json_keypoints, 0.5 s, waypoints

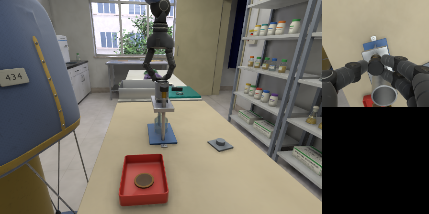R 460 319 238, 0 0 -100, 100 3 0, 21, tips 0 -24 176, 15 19 177, -15 21 178. Base. Camera 626 -398 368, -20 92 -34, 97 22 2
{"arm": {"points": [459.4, 319.4, 357.8, 439.0, 318.8, 237.7, 480.4, 320.0, 237.8], "thumb": [0.0, -24.0, 176.2], "index": [15.2, 18.9, 176.8], "middle": [-15.2, 20.9, 178.0]}, "base": [0.0, 0.0, 0.000]}

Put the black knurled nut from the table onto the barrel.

{"arm": {"points": [461.0, 317.9, 358.8, 454.4, 329.1, 238.8, 468.8, 308.3, 238.8], "thumb": [0.0, -3.7, 168.1], "index": [15.2, 7.8, 172.9], "middle": [-15.2, 5.2, 171.9]}, "base": [0.0, -0.1, 0.000]}
